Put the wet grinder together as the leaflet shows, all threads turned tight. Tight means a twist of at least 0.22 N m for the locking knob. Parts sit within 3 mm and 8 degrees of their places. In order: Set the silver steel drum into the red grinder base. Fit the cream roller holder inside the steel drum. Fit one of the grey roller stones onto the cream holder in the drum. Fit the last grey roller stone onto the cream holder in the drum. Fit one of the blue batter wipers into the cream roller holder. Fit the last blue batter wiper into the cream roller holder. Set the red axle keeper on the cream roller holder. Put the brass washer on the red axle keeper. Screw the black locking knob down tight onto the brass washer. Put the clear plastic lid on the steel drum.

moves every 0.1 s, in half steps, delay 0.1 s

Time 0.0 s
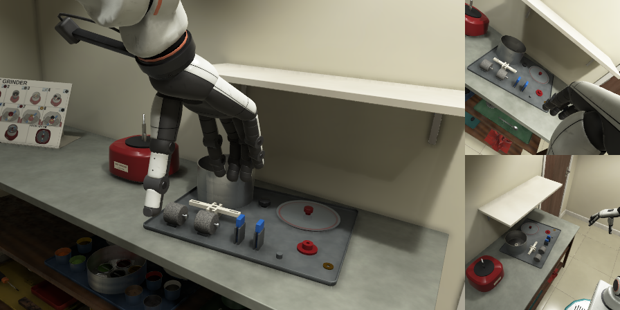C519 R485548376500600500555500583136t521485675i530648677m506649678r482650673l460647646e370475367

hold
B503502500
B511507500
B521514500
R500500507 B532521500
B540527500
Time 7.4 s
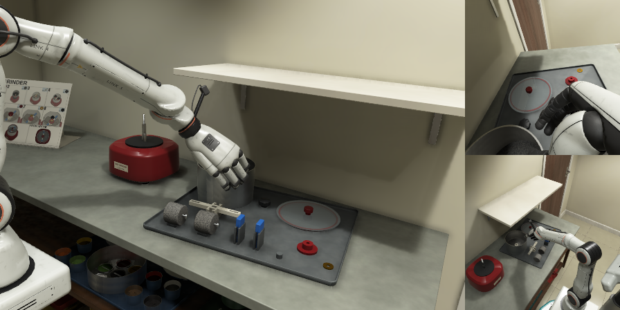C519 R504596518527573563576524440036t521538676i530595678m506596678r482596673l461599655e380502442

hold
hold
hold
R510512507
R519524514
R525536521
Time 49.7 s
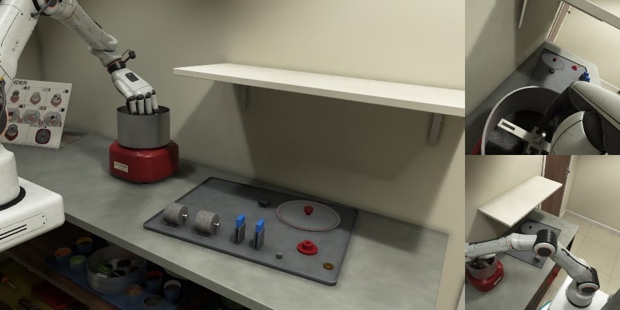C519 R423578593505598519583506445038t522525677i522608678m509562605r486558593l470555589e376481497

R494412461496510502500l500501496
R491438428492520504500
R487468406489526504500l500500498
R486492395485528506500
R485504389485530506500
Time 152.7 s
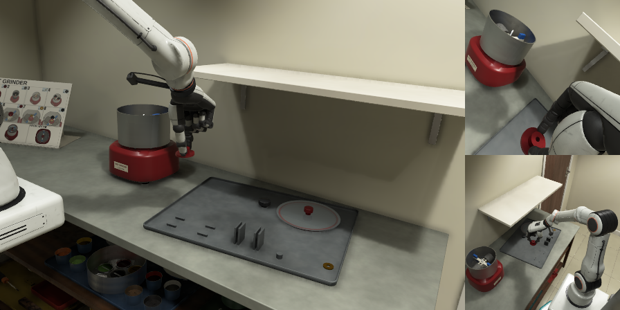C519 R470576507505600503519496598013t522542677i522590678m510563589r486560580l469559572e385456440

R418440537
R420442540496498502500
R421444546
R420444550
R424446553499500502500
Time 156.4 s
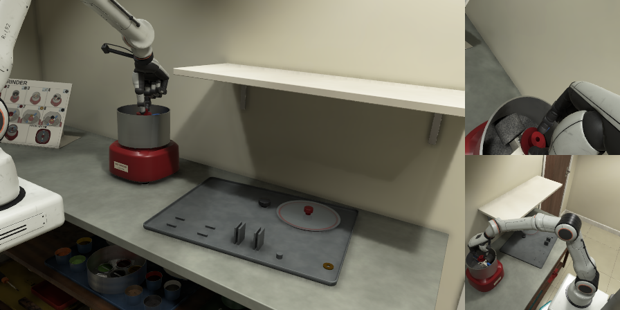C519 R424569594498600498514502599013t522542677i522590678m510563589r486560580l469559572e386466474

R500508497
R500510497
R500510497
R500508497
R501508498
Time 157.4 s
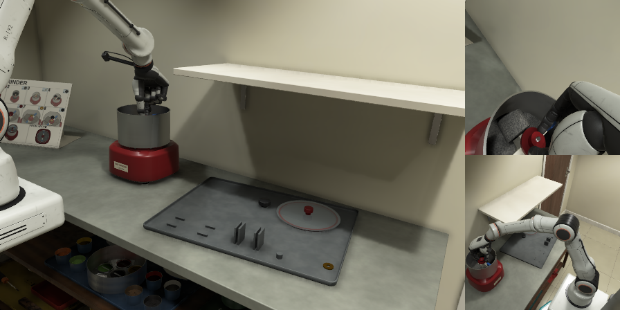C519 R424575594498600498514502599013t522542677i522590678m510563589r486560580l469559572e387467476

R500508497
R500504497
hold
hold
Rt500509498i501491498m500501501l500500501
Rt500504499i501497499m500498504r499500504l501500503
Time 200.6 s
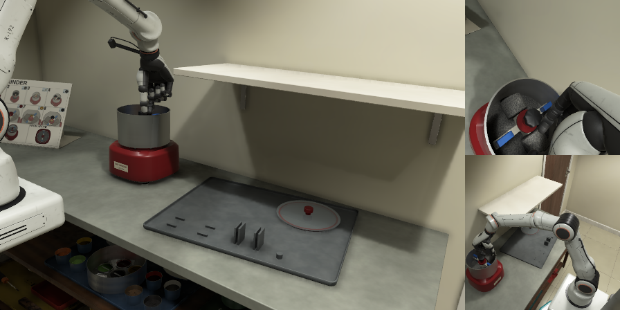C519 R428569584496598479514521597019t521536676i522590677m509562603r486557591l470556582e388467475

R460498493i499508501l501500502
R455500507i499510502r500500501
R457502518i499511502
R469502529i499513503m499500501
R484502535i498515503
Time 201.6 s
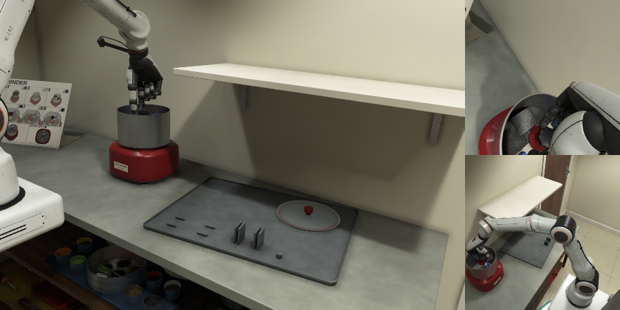C519 R419569591496598479514522597027t521536676i522606679m509562604r486557593l470556584e386469479

Ri499494499
Ri500491499
R501498496i500490499
Ri501488499
Ri501487498
Ri501485498
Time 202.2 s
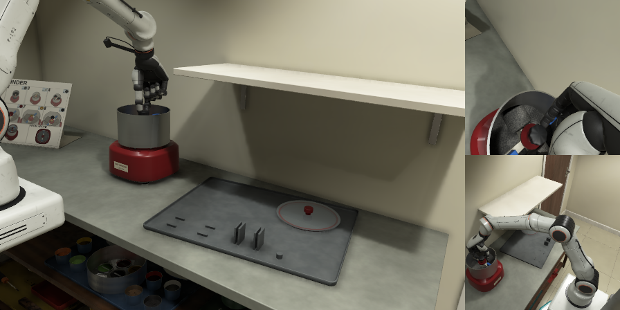C519 R423569591496598479514521597026t521536676i520606679m509561604r486557593l470556584e387469480

R513498490i501484498
R525498483i502483497
R528498479i502481497
R522500477i502481497
R518498486i502482497
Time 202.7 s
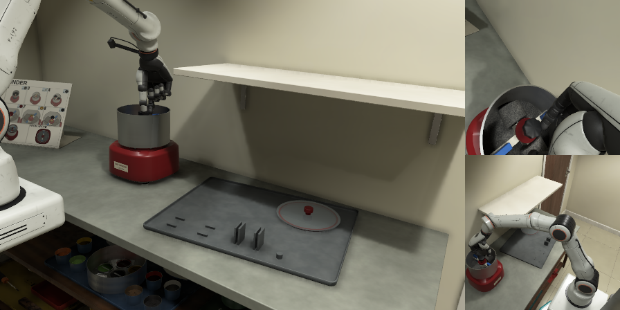C519 R427569589497598479514521597023t521536676i520599678m509561604r486557593l470556584e388469479

R512498501i502487497
R501498516
R489500522i501500500
R479498522i500504501
R473498517i500507502
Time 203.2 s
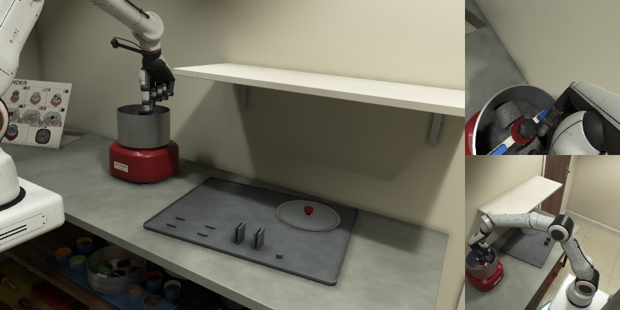C519 R428569592497598479514521597016t521536676i523584675m509561604r486557593l470556584e390471481

R476502509i500508502m499500500
R487504500i500507501
Ri500505501
Ri500503500
Ri499503500
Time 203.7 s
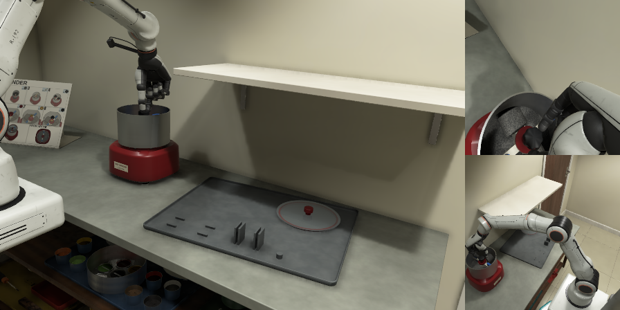C519 R425569594497598479514521597022t521536676i523596678m508562604r486557593l470556584e389471482

Ri500501500
R502498497
R504498495m499500501r500500501
Rl500500501
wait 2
R495502496515498496500t500495500i500505500
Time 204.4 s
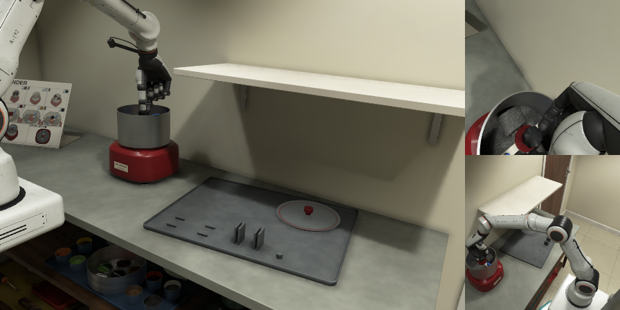C519 R425569593496598479514521597022t521536676i523597678m507562605r486557593l470556584e389471482

R490506493529496494500
R488504489530484497500
R494502491523468499500
R501504496514456501500
R501502498506448502500
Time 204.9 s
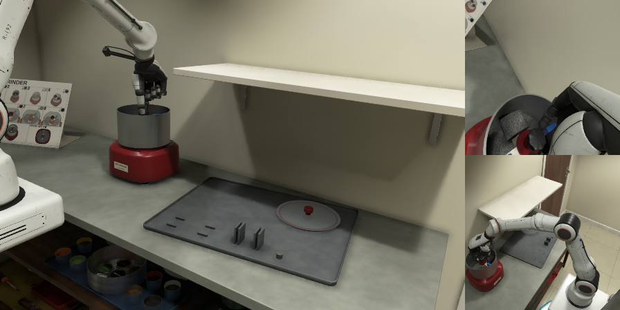C519 R423571593501600498497502600030t521531676i524602678m507562605r486557594l470556584e387467475

R500500500502442501500
R500498497500436503500
R500498497500432503500
R501498498500432503500i499500500
R501500498499432502500
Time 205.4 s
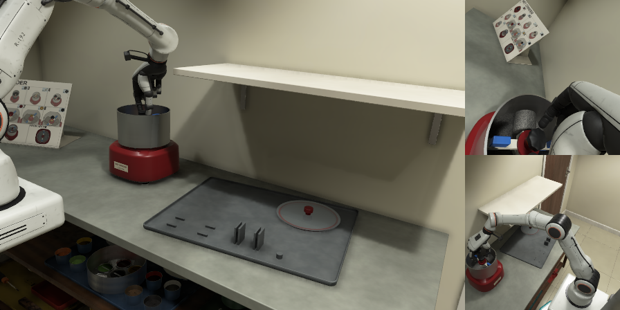C519 R423571594501600501443500582030t521531676i524602678m507562605r486557594l470556584e396474482

R502500497498434503500m501500500
R500500497498442503500
R500500497498454503500
R500498497497470500500
R500498497497486500500i499500500
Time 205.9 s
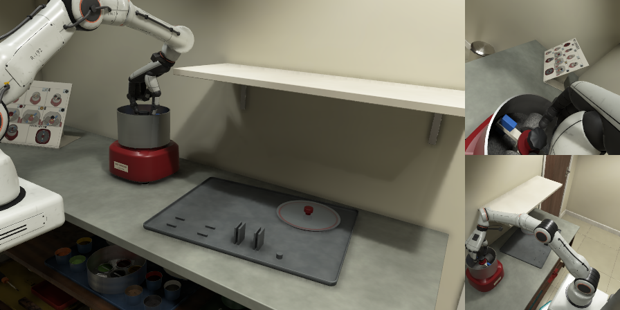C519 R423572594500600501410500543030t521531676i523602678m508562605r486557594l470556584e404489495

Rm501500500
Ri499500500
hold
Rt500504500i499496500
hold
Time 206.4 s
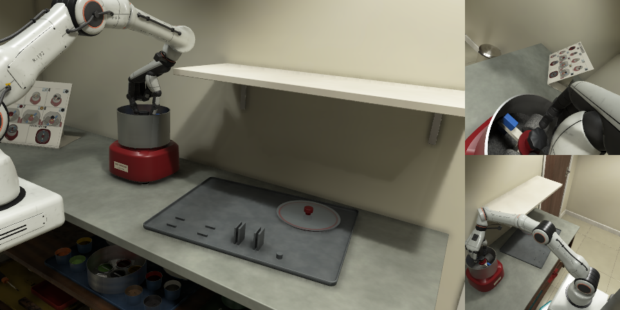C519 R423572594500600500408500539030t521531676i522602678m509562605r486557594l470556584e404492497

Rt500504500i500495500
Rt500503500i500495500
Rt500503500i500495500
Rt500503500i500495500
Rt500503500i500499500
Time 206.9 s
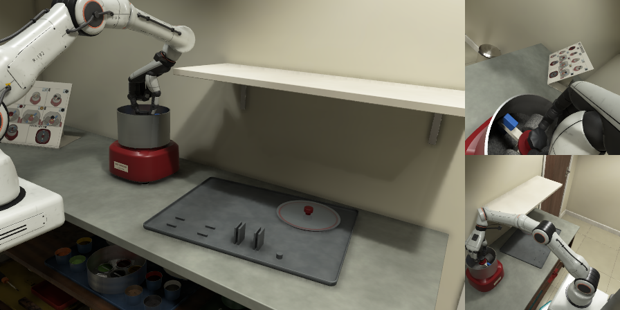C519 R423572594500600500408500540021t521537676i521596678m509561605r486557594l470556584e404492497

Rt500503500
Rt500503500i500501499
Rt500503500
Rt500504500
Rt500508498i501489498m500500499r500500499l500500499
Rt502521494i503476494m500500496r500500496l500500496
R500498497t503532488i505465488m500500495l501501496
Rt503533488i505466488m500500495r500500496l501501496
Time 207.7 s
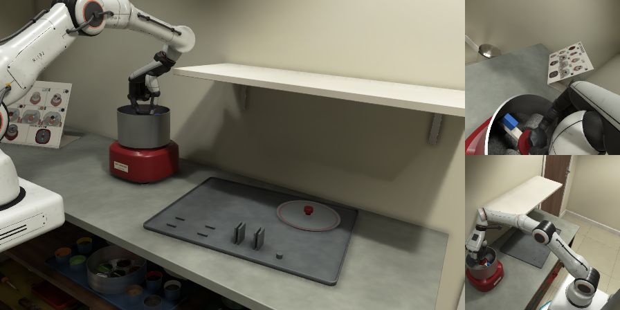C519 R423572594500600500408500540015t522542676i522595678m509562604r486557592l469556583e404492497

Ri505466488m500500495r500500496l501501496
R500498497500504500500m500500496r500501496
R500498497500516500500m500500496r500501496l501501497
R500498497500532500500m500500496r500501496l500501497
R500498497501546498500
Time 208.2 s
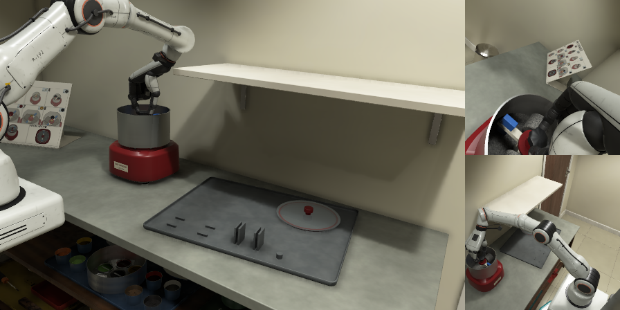C519 R423572594500600500409500542014t522542676i521594677m509562597r486557586l470557578e404490496

R500498497503552500500m500500496r500501496l500501497
R500498497503554500500
R501498498501556498500t503533488m500501497r499502498l500501498
R501498498501556498500
R501498498502554497500m500502498r499502499
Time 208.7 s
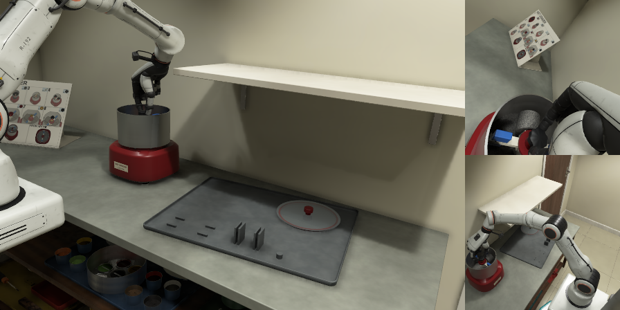C519 R423572594499600499441501581015t522542676i521594677m509562591r486559581l469559573e398477485

R501498498502554497500
R501498498501554498500
R501498498501554498500
R501498498502552497500
R501498498501548496500
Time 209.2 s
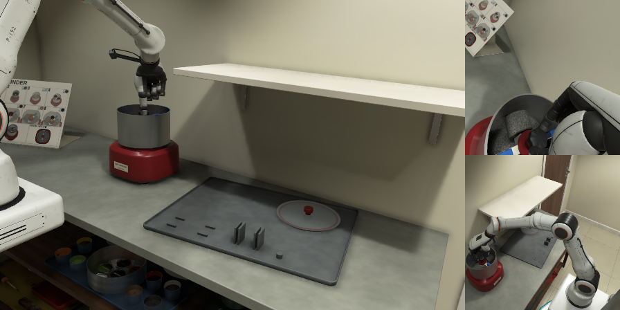C519 R423572594499600499489501599016t522542676i521593677m509564589r485560580l469559573e390468476

R501498498500544497500
R501498498500540497500
R503498500501538498500
R503498500501536498500
R503498500500536497500
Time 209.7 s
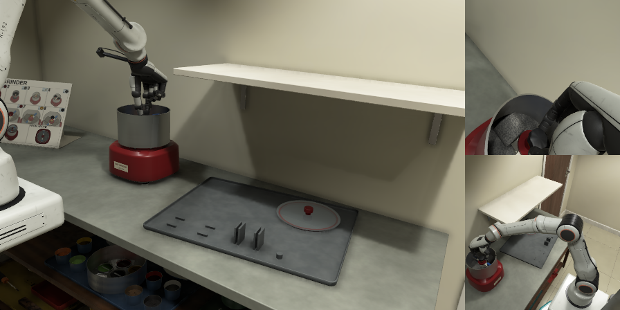C519 R423572594499600500529500596016t521541676i521593677m509564589r485560580l469559573e384465472

R503498500500538497500
R503498500498540499500
R503498500498544499500
R504498498500550497500
R504498498500554497500
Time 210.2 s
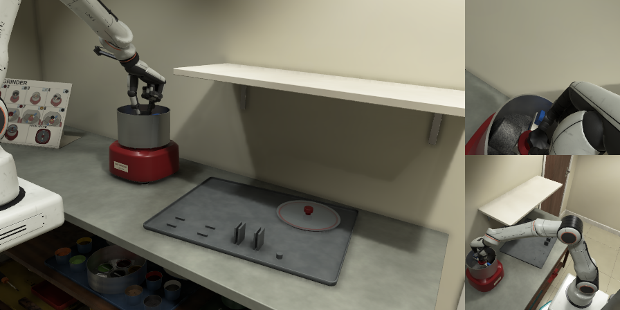C519 R423572594499600500562501578016t521541676i521592677m509564589r485560580l469559573e380464474

R504498501500556497500
R506498499498558496500t504535488i506469489r500501499
R506498499497558498500
R504498498498556499500
R504498498498556499500
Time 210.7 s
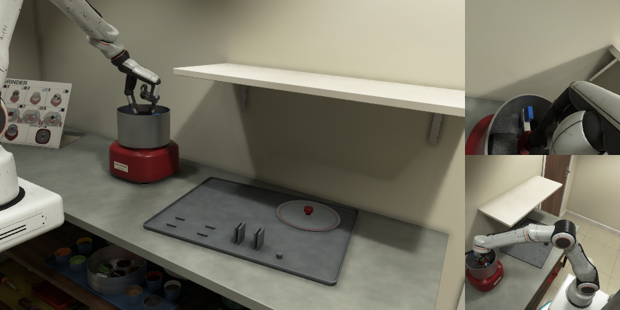C519 R423572594499600501593500537016t519540676i524592677m509564589r486561580l469559573e377468481

R506498499498556499500t508536487i502470489
R506498499498556499500
R506498499498556499500t510536487
R506496499497556500500
R506496499497556500500
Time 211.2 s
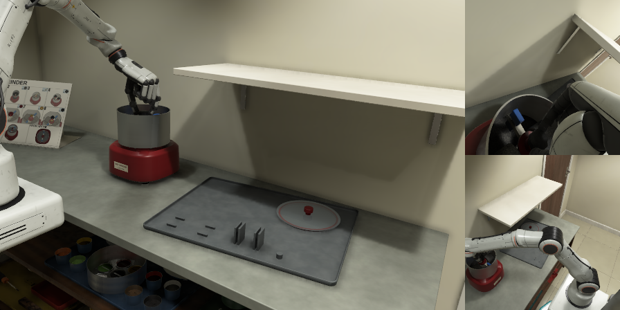C519 R423572594500600501599500486016t518540676i521592677m509564589r486561580l469559572e376478494

R506496499498556499500
R506496499498556499500
R507496498497556500500
R507496498499540502500
hold
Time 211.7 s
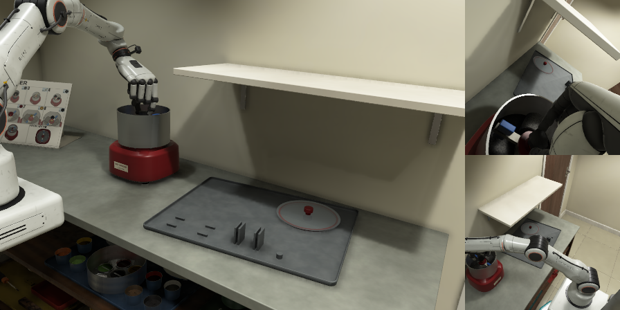C519 R423572594500600500579500439016t519540676i521592677m509564589r486561580l469559572e378495508

R505496496500504500500
hold
R500498497500500500500
Rt510536487
R502498497
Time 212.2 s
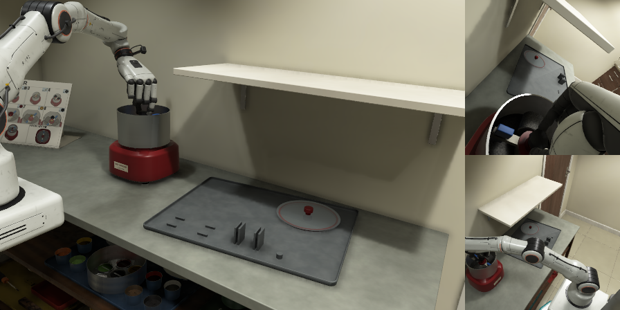C519 R422572594500600500574500433016t519541676i521592677m509564589r486561580l469559572e379498510

hold
hold
Rt504519495i503484496
Rt499500500i500499500
Rt500499500i500501500
Rt500499500i500501500
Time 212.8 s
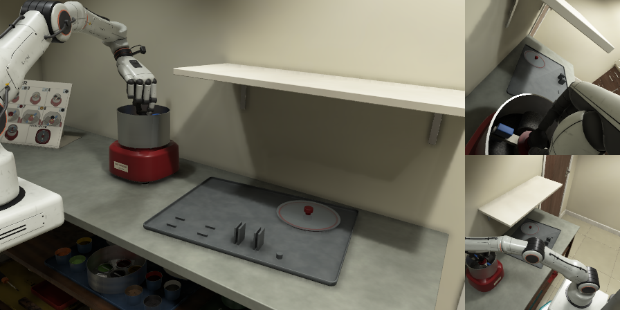C519 R422572594500600500574500433017t521540676i521593678m509564589r486561580l469559572e379498510

Rt501499500i500502500
Rt501498500i500502500
Rt501492500i500508500m500498506r500497504l501498503
Rt501491500i500506500m500497510r501496505l500496505
Rt501495500m500497511r501498509l500497508
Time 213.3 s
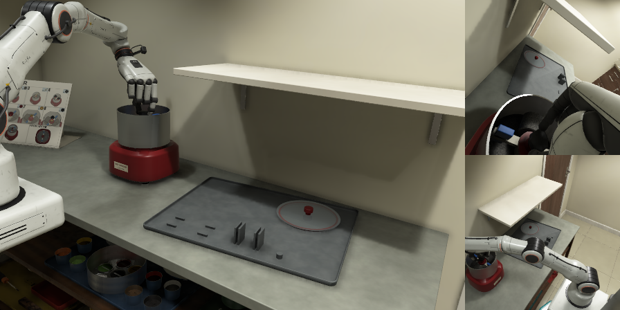C519 R423572594500600500574500433024t520535676i521598678m509563590r486560580l469559573e379498510

Rm499500509r500499506l500500505
R500498497500492500500m499501507l501500503
R504496498500480500500t500501500m500500503r499500503l501500502
R505494496500464500500m500501503r500500503l501500502
R504494495500450500500r500500503l501500502
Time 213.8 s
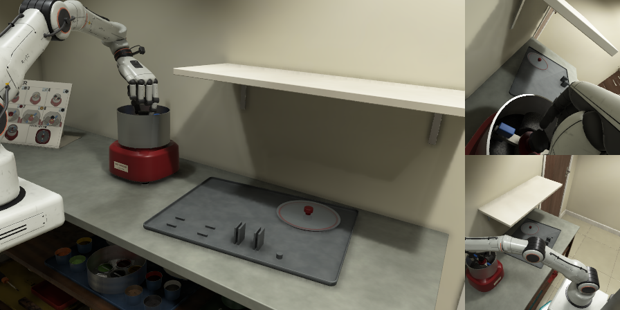C519 R423572594500600500577500436030t521530676i521602678m509561603r486557589l469556581e379495508

R501496496500440500500r500500503l500500502
R500496497502436501500l500500502
R500496497502436501500l500500502
R501496496503436500500
R501496496503436500500
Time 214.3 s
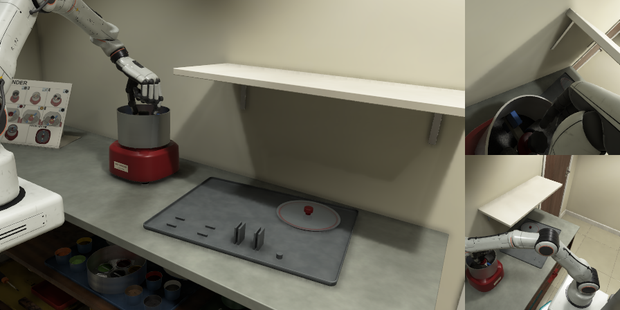C519 R423572594500600499599500488030t521531676i521602678m509562605r486557594l469556584e376479494

R501496496503436500500
R501496496503436500500
R502496497502436501500
R502496497502436501500
R502496497502436501500
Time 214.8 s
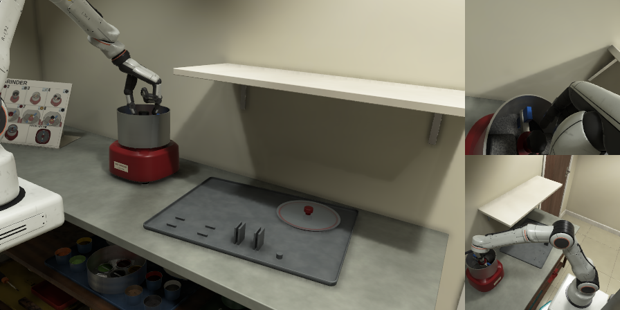C519 R423572594500600499588501547030t521531676i521602678m509562605r486557594l469556585e377468480

R501496496502440501500
R504496495503450502500
R504496495503456502500
R502496497502462501500
R501494498502468501500
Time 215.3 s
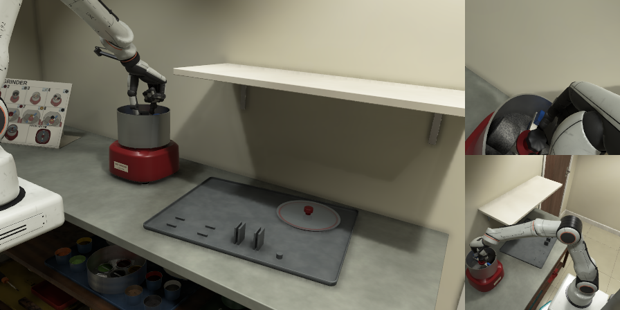C519 R424572594500600499553501584030t521531676i521602678m509562605r486557594l469556585e381465473

R502496497502480501500
R502496497
hold
hold
Rt500501500i500499500
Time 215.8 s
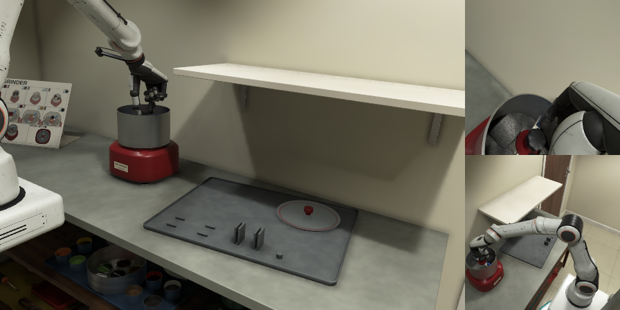C519 R424571594500600499539501592030t521531676i521602678m509562605r486557594l469556585e383464473

Rt500505500i500495500
hold
Rt500504500i500495500
Rt500504500i500495500
Ri500495500
Rt500503500i500495500
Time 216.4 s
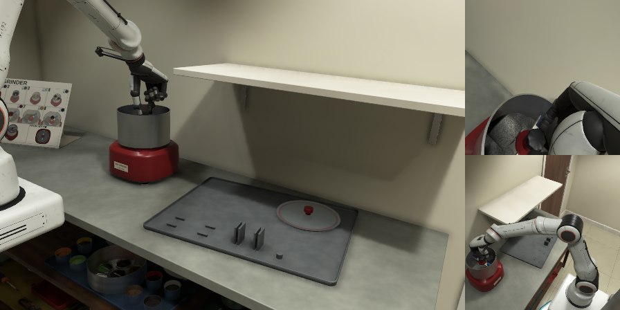C519 R424571594500600499540501592022t522536676i522597678m509562605r486557594l469556585e383464473

Rt500498500i500495500
Rt500498500i500495500
Rt501511498i501490498m500500499r500500499l501500499
Rt502523494i503480493m500499495r500500496l501500496
Rt502521495
